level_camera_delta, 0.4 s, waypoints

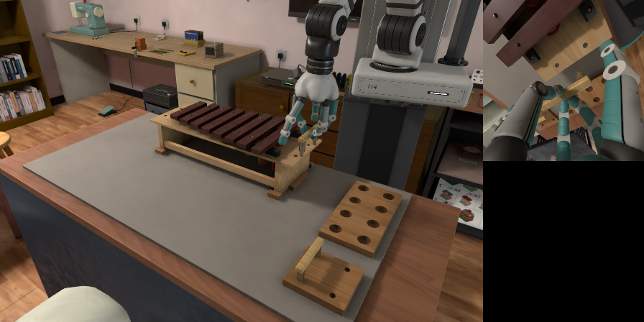R 171 368 786, -3 100 -1, 82 2 -57, 10, tips 0 -14 146, 89 -29 145, 7 11 145, -7 11 146, -90 -29 145. Base. Camera 571, 0 50 87, 100 0 0

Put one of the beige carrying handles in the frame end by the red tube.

R497515553501500500499t500528479i500500500m494478486r507475483l500500500 B500500500
